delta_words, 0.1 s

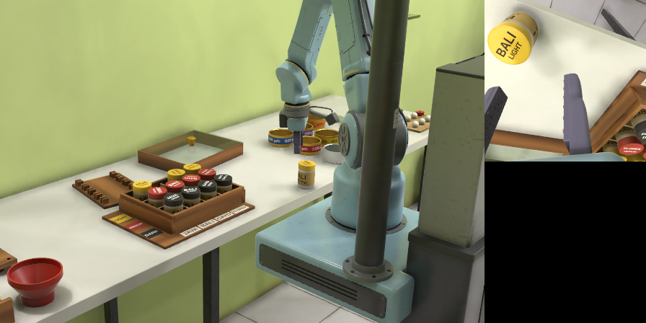R 148 565 1610, 6 100 -1, -17 0 -98, 56. Base. Camera 1453, 1 35 94, 100 -1 0

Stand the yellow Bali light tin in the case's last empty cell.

R right 25 down 11 away 16 cw 2
